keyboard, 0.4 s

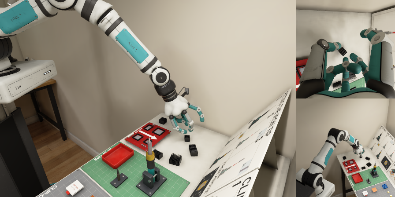R 141 442 644, 43 90 -6, -13 -1 -99, 33, tips 0 -32 147, 66 -21 147, 12 17 147, -12 16 147, 20 7 93. Base. Camera 1324, -2 42 91, 100 5 0

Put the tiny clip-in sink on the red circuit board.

> a1 f7 s8
